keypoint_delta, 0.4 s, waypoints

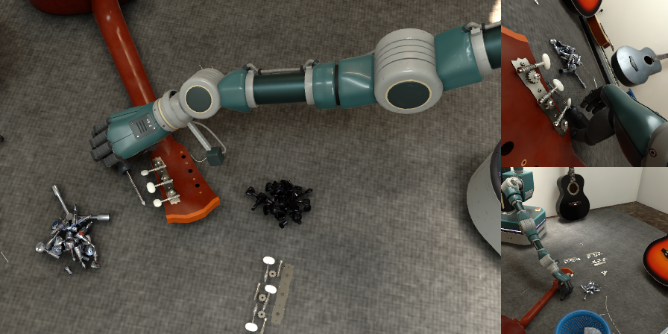R -159 978 527, -38 91 18, -80 -23 -55, 46, tips 21 14 125, 22 74 126, 4 75 126, -12 75 122, -28 76 109. Camera 1004, 7 88 46, 100 -8 0

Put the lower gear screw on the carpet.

R507456498494498497503500503t494506500i500500500m500501500r500500500l500500500
